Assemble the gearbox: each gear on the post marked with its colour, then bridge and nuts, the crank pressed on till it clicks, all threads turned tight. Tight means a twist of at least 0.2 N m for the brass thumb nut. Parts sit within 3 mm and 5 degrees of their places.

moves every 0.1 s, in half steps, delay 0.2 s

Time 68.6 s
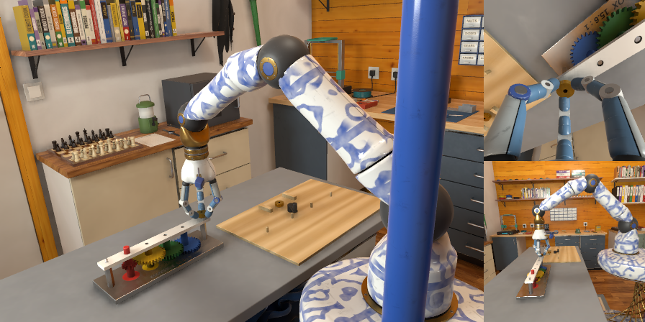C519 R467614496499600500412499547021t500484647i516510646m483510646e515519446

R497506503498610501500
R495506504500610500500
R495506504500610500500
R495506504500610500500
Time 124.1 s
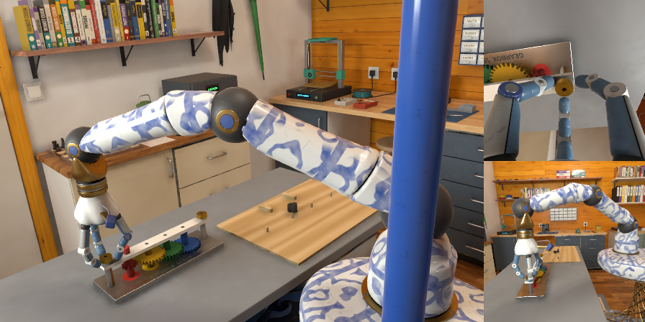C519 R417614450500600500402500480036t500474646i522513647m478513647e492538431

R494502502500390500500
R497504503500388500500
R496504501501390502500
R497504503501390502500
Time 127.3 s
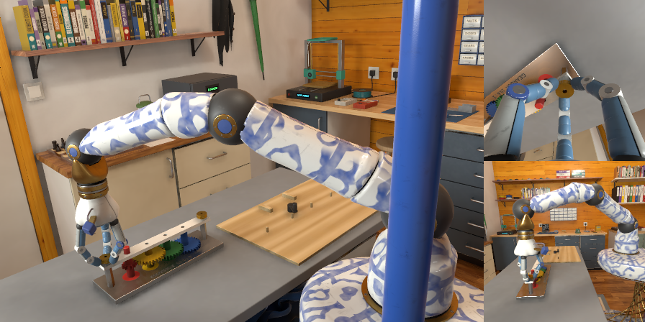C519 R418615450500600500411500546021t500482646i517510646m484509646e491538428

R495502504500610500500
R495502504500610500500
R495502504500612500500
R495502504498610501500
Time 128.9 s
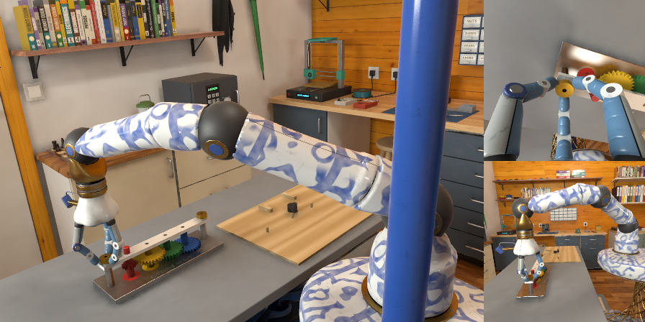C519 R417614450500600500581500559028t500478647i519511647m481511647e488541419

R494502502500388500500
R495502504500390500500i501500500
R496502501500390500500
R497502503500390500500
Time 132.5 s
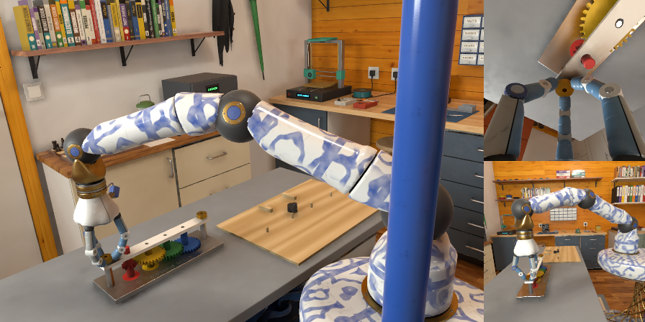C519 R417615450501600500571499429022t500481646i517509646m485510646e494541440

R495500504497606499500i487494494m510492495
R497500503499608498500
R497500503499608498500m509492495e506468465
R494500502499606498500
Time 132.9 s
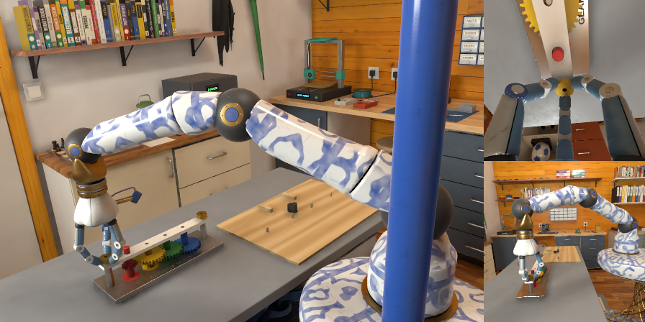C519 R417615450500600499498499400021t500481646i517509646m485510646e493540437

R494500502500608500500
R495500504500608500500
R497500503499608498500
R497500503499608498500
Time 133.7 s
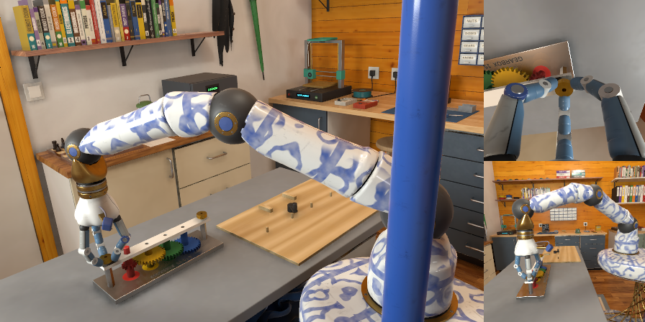C519 R417615450499600501400499508021t500481646i516509646m485509646e492538429

hold
hold
hold
R497500503500514500500t500516492i482490489m518488489
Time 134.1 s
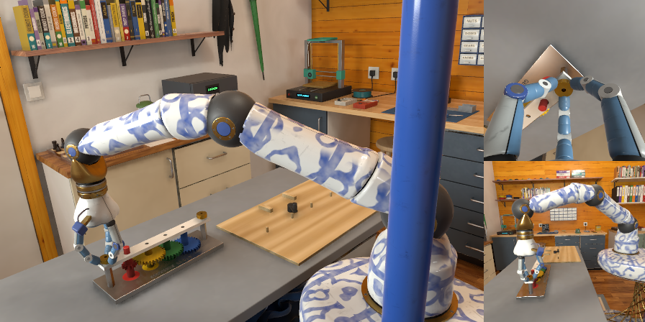C519 R417615450500600500415500553021t500480646i516509646m484509646e491539428

R497500503500528500500t500524487i473484480m527483480
R494500502500536500500t500522488i474485482m525484482
R494500502500542500500t500518491i479489487m519487487
R494500502500544500500i480489488m519487488
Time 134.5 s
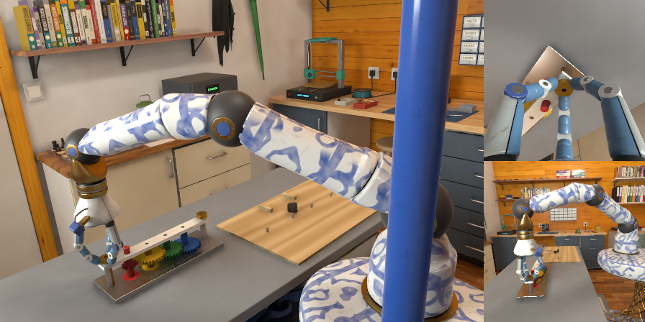C519 R417615450500600500421500561020t500481646i516508646m485508646e491539427

R494500502500544500500t500520490i477488485m522486485
R494500502498546501500t500522488i474486482m525484482
R494500502498546501500t500525486i472484479m528483479
R494500502500544500500
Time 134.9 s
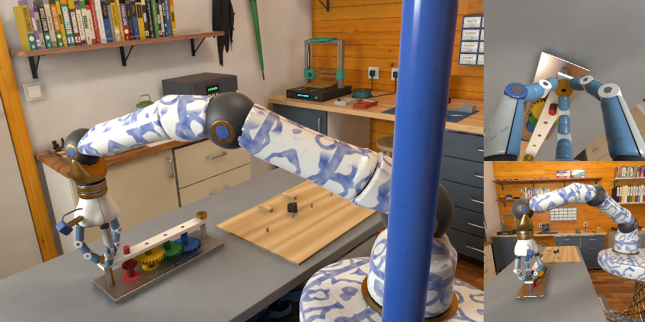C519 R417615450500600501444499583020t500481646i516508646m485508646e490539426

R494500502500546500500i472485480
R494500502500546500500
R494500502500544500500
R494500502500546500500m526481479
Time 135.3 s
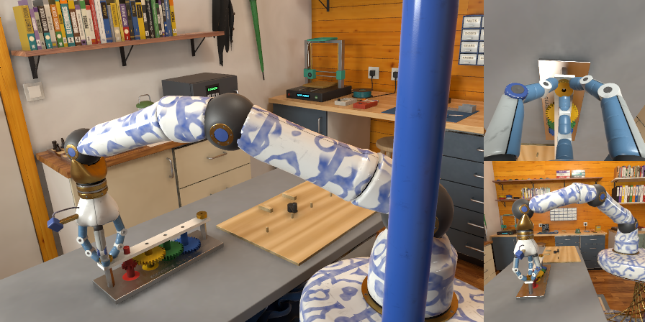C519 R417615450500600500476500597020t500481646i516508646m485509646e490539425

R492500502500546500500
R492500502500546500500
R492500502500546500500t501524486i470487479m525479479
R492500502500546500500
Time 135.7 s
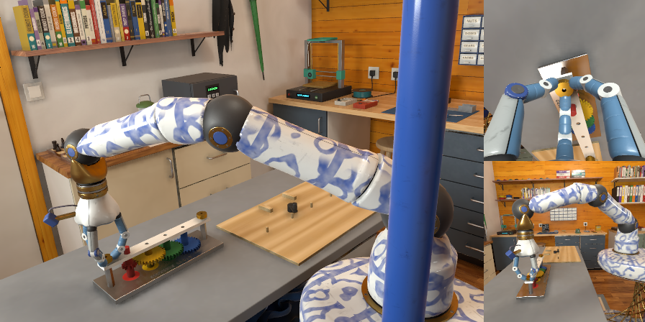C519 R418615450500600500509500600020t500481646i517507646m486510646e489540423

R493500504501544502500
R493500504501534502500t501524486i469489479m524476479
R494500502500522500500t501524487i470491481
R494500502500516500500t501524487i470493481m523473479
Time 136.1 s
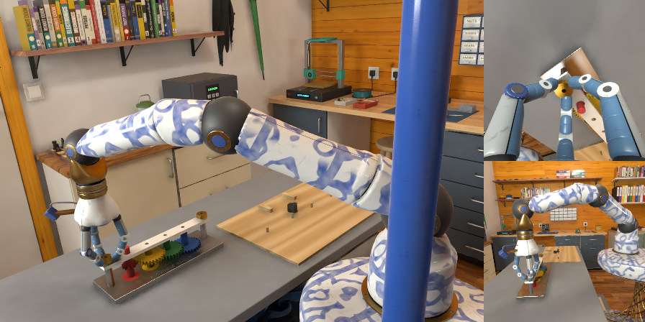C519 R417615450500600501541500591020t500482646i516505645m486512646e489540422

R496500501500514500500
R496500501500516500500t501523486i470495481m522471478
R496500501500516500500
R496500501500516500500t501523487i468497481m521469478
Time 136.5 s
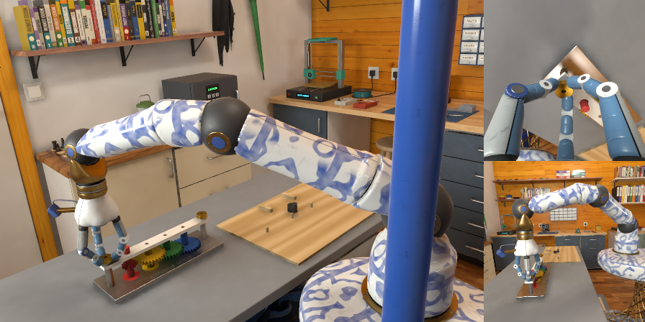C519 R417615450500600501553500585020t500482646i516503645m487514646e489540422

R497500503500516500500
R497502503500494500500t501523487i468498481m520467478
hold
Rt501523487i467499481m520466477
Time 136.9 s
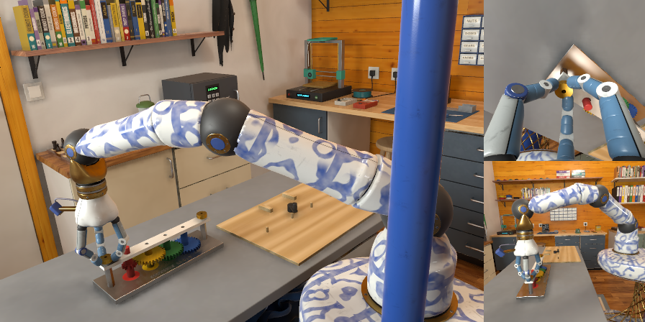C519 R417615450500600500562500578020t500482645i516503645m487514646e489540421

hold
hold
R496502499500494500500t501515493i485493491m516481488
R494502500500486500500t500503499i509493504m501500500
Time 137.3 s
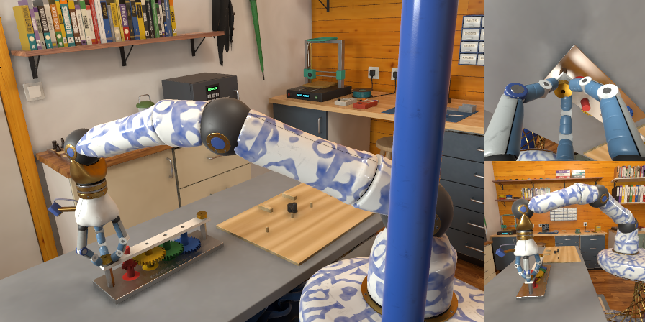C519 R417615451500600501557499582020t500481646i511511645m486511646e489540422

R494502506500490500500t500499500i524496511m501508501
R495502510500496500500t500495501i522501510m500511502
Rt500496500i520502508m500507500
Rt500497500i516504507m499504500
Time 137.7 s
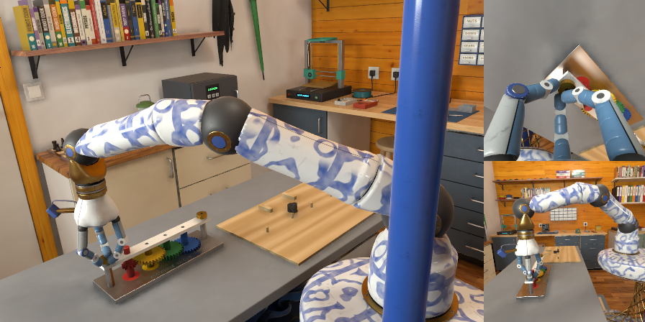C519 R418614449500600500552500585012t500482645i497506637m482504646e489540421

Rt500495501i521508508m496506500
Rt500496501i525510509m496504500
Ri528512509m496501500
R495506506i528513509m498499500
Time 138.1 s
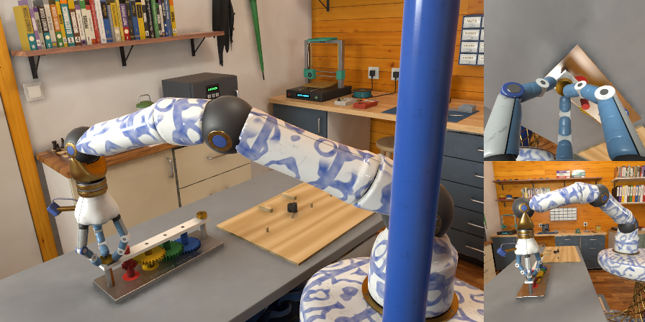C519 R418614450500600500552500586019t500477646i506504639m482513646e489540422

R499488511i528514509
R510472518499502498500i519511506
R541470537500504500500i495499499
R571488557500506500500i488495498
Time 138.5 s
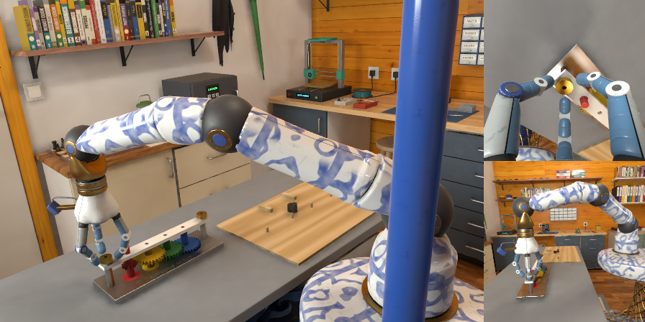C519 R418613451500600501552500586042t500475647i531516648m478514646e489539422

R584498568500508500500i488495498
R585500569499508498500
R585500569499508498500i497498499
R584502568499508498500
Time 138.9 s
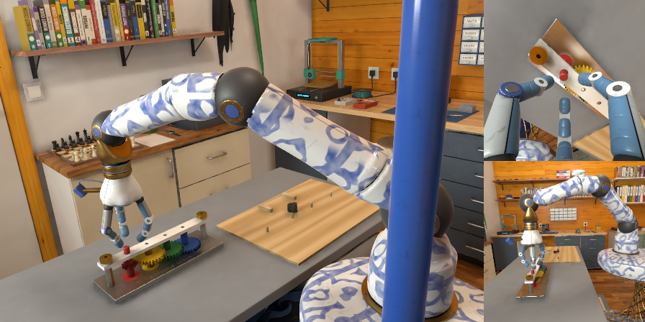C519 R431608461499600500555500583038t500475647i526515648m478514646e497527423

R584502568501508497500
R585502569501508497500i499500500
R585502569499508498500
R585502569500508500500
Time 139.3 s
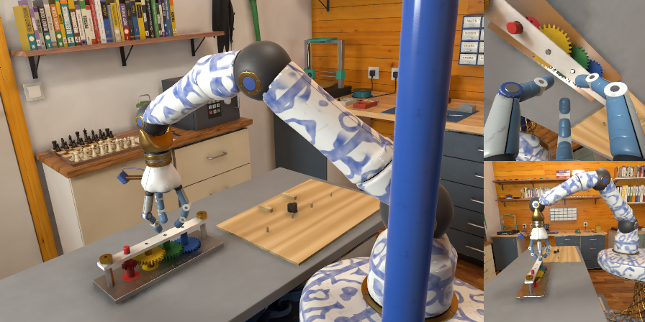C519 R451608475500600500560500580036t500475647i523513647m478514646e506519428

R585502569502508499500
R585502569501508497500
R587502569499508498500e537474505
R588502571499508498500e538476507
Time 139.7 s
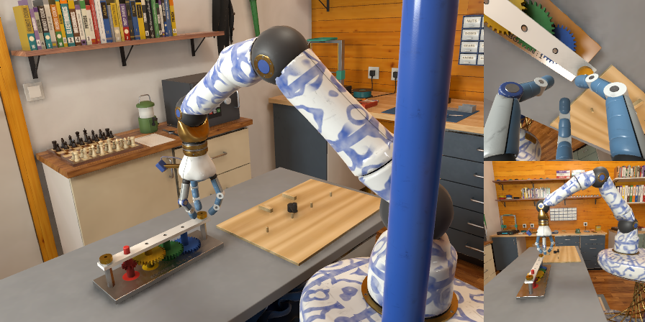C519 R470608489499600501565500576036t500475647i522513647m478514646e513514434

R585502569501508497500
R585502569501508497500
R585502569500508500500
R585504569500508500500
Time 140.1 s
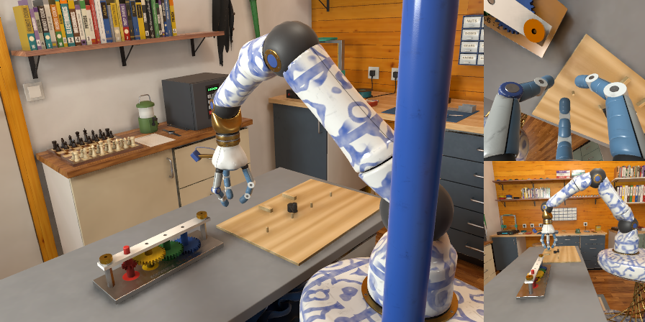C519 R489608503500600500569500572036t500475647i522513647m478514646e518513440

R583508568502508499500
R582514566502506499500
R579522563499506498500
R573532559499508498500
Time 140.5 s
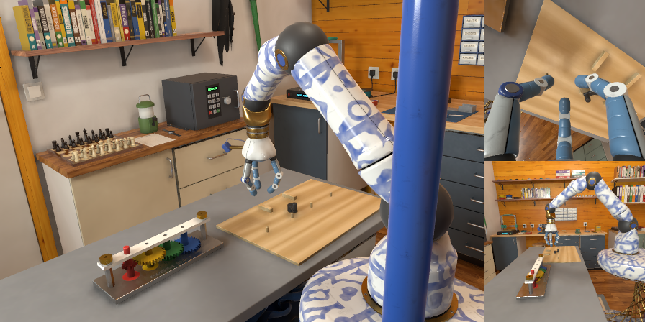C519 R508609517500600500574500568036t500475647i522513647m478514646e524514449

R563546551502508499500
R549556543502506499500
R530558528502504499500
R513550515502504499500
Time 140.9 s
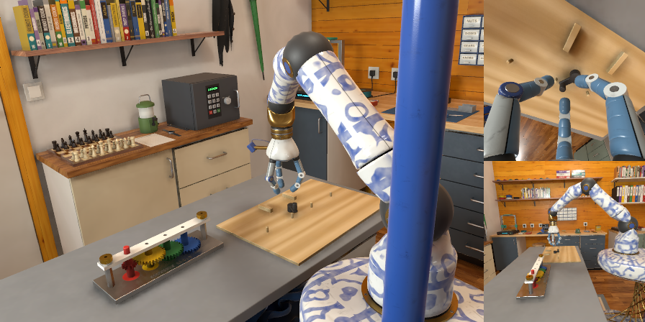C519 R524615529500600500577500564036t500475647i522513647m478514646e528520460

R504528507
R499510504
hold
hold
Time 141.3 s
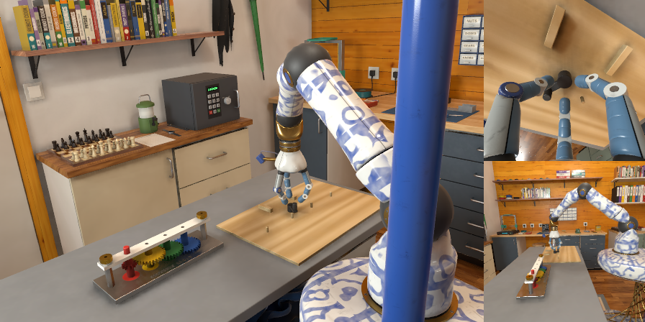C519 R529625532501600500579499562036t500475647i522513647m478514646e528524465

hold
hold
R501504504
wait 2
R499506504
